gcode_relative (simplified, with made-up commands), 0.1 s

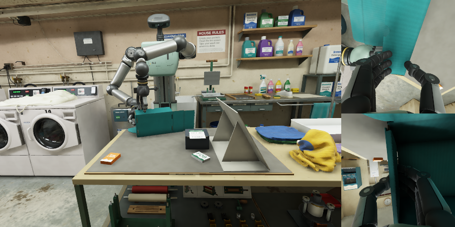R 565 -124 916, 89 26 -37, -29 96 -2, 5, tips 0 -16 144, 23 6 147, 0 6 147, -23 6 146. L 564 -77 1011, -14 -7 -99, 89 43 -16, 28, tips 0 23 145, 23 -22 147, 0 -22 147, -23 -22 147. Base. Camera 1567 146 1222, -97 -6 -24, -5 100 -4

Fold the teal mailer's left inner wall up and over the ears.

T1 G91 G1 X0.5 Y0.6 Z-0.2 A-0.3 B-0.1 C-3.3 S0.0
T1 M100 (thumb) 0.0 -1.2 0.8
T1 M100 (index) 0.0 1.0 0.7
T2 G91 G1 X0.0 Y0.0 Z0.0 A0.0 B0.0 C0.0 S28.2
